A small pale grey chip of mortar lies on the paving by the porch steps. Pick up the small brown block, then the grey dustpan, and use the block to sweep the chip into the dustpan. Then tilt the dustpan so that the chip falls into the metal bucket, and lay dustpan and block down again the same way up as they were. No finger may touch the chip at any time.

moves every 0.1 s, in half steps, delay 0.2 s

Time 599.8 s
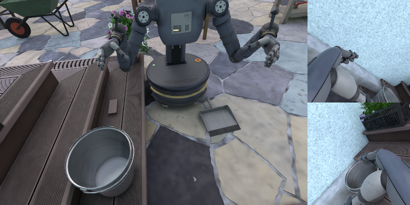C546 R447593406545535418414493450096t515488623i521606624m504606625r487607622l472604602e437653489 L597593399410515459459505591096t515512623i521394624m504394625r487393622l472396602e626652490

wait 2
Ri501500500r500489501l500498501
Ri502500500m501500500r500458494l502476507
Rm502500500r502437467l506446496
Rm502500500r503449447l507439468
Ri501500500r502476456l505461455
Rr501496479l501489465
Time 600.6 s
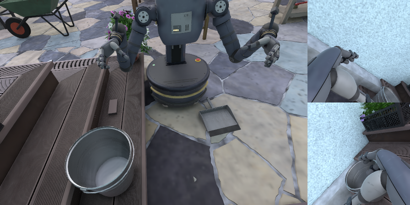C546 R447593406545535418414493450096t515488623i523605624m505606625r488563614l474578609e437653489 L597593399410515459459505591096t515512623i521394624m504394625r487393622l472396602e626652490

Rl500501483
Rt500501500i500499500m500499500r500501495
R491524506509500504500t500505501i500492501m500495500l501500497 L500500500
R481562515521502509500i500492501
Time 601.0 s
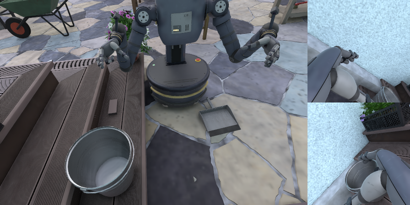C546 R447593406545535418414493450096t515488623i524605624m506606625r490539570l478539562e437653489 L597593399410515459459505591096t515512623i521394624m504394625r487393622l472396602e626652490

R472588519530504513500t500508501i500494501m500495500r500500499
R470596522532504515500i500498500m500495500
R470596522532502515500m500495500
R471594524532504513500t500507501i500496500r500500499l500500499e489502563
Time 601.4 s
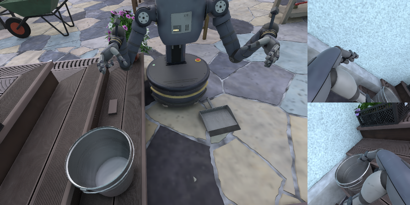C546 R444605408541548422413494451091t515494624i524597625m506601625r490540566l479539560e436655497 L597593399410515459459505591096t515512623i521394624m504394625r487393622l472396602e626652490

R470592528530506511500t499500500i501500500r500499500
R469592532527506510500t500499500i500501500r500499500
R468590537523508509500r500500501
R466590539520510507500r500501500
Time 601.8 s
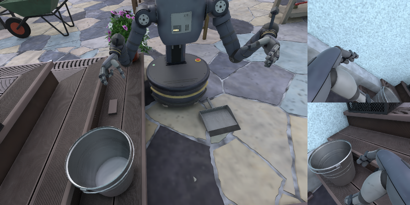C546 R436629415532570437412498453081t515500625i524595626m506597625r490540566l479539559e435656514 L597593399410515459459505591096t515512623i521394624m504394625r487393622l472396602e626652490

R467588543518512506500e522504573
R466586547514514505500e527500576
R467584551511514503500
R468582555511514501500
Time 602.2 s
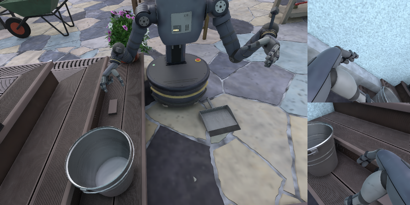C546 R429647423525579445409499458084t515498625i524596625m506597625r490540566l479539559e438657526 L597594399410515459459505591096t515512623i521394624m504394625r487393622l472396602e626652490

R466582556509514502500
R466582556509516502500
R466582556509516502500e542492554
R466582556509516502500e531486550
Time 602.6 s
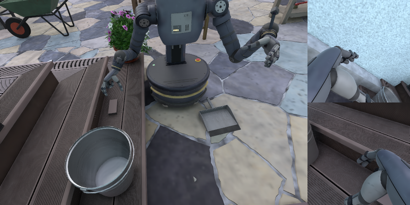C546 R422665435518584449405500468084t515498625i524596625m506597625r490540566l479539559e447657542 L597593399410515459459505591096t515512623i521394624m504394625r487393622l472396602e626652490

R464582556507516502500e512478550
R466582556507516502500e505478544
R466582556509516502500e496476536
R466582556509516502500e506484525
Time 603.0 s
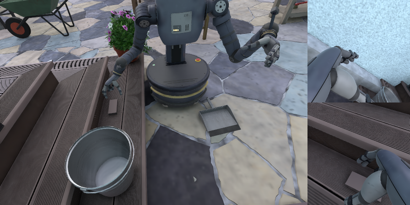C546 R414683447511587452402501479084t515498625i524596625m506597625r490540566l479539559e453653553 L597594399410515459459505591096t515512623i521394624m504394625r487393622l472396602e626652490

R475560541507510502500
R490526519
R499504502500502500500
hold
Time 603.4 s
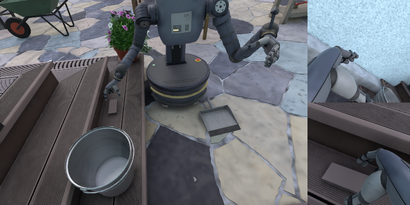C546 R407700459505590456401500489084t515498625i524596625m506597625r490540566l479539559e455650559 L597594399410515459459505591096t515512623i521394624m504394625r487393622l472396602e626652490

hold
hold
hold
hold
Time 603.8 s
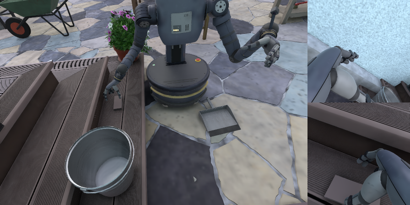C546 R407700459504590456400500490084t515498625i524596625m506597625r490540566l479539559e455650559 L597594399410515459459505591096t515512623i521394624m504394625r487393622l472396602e626652490

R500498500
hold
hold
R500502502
